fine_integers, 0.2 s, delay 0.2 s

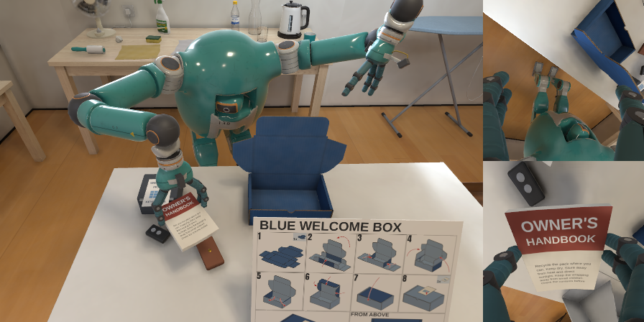R 574 -301 133, 13 4 -99, -26 97 1, 99, tips 0 -61 146, 12 56 146, -12 56 147. L 470 272 331, -3 -31 -95, 35 -89 28, 126, tips 0 75 146, 12 -74 146, -12 -74 146. Base. Camera 1108 -345 734, -71 28 -64, 35 94 1
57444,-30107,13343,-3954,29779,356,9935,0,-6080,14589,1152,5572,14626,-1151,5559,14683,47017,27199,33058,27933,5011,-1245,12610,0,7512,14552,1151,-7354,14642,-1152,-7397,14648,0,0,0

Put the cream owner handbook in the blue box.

56096,-20597,13433,-9178,28656,746,8433,0,-4795,14689,1151,4522,14727,-1151,4553,14782,47009,27211,33070,27927,5011,-1237,12610,0,7421,14569,1152,-7388,14629,-1151,-7397,14650,5,13,-1
